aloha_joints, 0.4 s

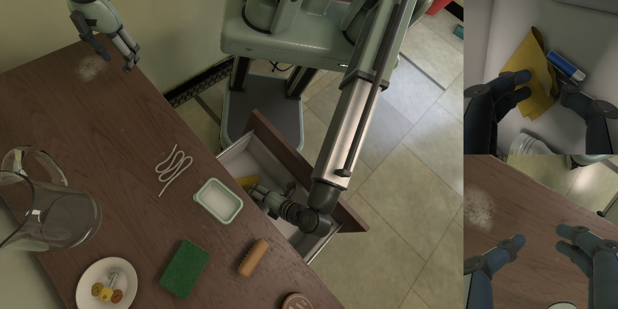R joints 50 110 85 1 -110 -125, 357 -529 335, 0 2 -100, 26 97 2, 36, tips 0 -27 146, 12 26 146, -12 26 146. L joints -17 74 253 30 -92 -105, 570 -118 29, -41 -39 -82, 36 76 -54, 23, tips 0 21 145, 12 -19 146, -12 -19 146. Torso joints 477. Camera 726 -295 759, -37 10 -92, -7 99 14
[-0.300, 1.299, 0.253, 0.520, -1.614, -1.838, 0.18, 0.000, 0.021, 0.145, 0.012, -0.019, 0.146, -0.012, -0.019, 0.146, 0.872, 1.912, 0.085, 0.017, -1.928, -2.174, 0.29, 0.000, -0.027, 0.146, 0.012, 0.026, 0.146, -0.012, 0.026, 0.146, 0.477]

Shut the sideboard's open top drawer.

[-0.292, 1.303, 0.257, 0.518, -1.623, -1.843, 0.18, 0.000, 0.021, 0.145, 0.012, -0.020, 0.146, -0.012, -0.019, 0.146, 0.872, 1.912, 0.085, 0.017, -1.928, -2.174, 0.29, 0.000, -0.027, 0.145, 0.012, 0.026, 0.146, -0.012, 0.026, 0.147, 0.477]
